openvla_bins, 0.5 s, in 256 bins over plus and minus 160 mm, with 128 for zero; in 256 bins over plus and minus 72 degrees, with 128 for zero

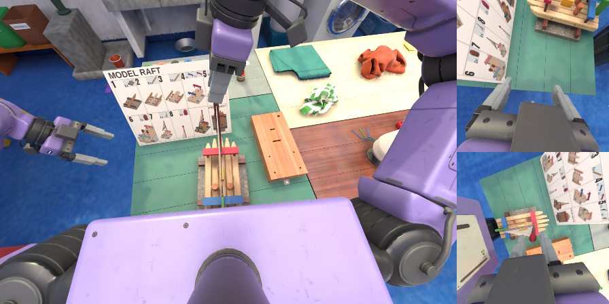R -25 -126 303, -26 42 87, -5 -90 42, 31. L -396 -11 487, 55 30 78, 10 90 -42, 84. Base. Head -5 65. Camera 622, 0 -42 -91

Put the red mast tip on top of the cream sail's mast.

190 134 107 128 128 128 85 128 128 128 128 128 128 229 128 128 128 128 128
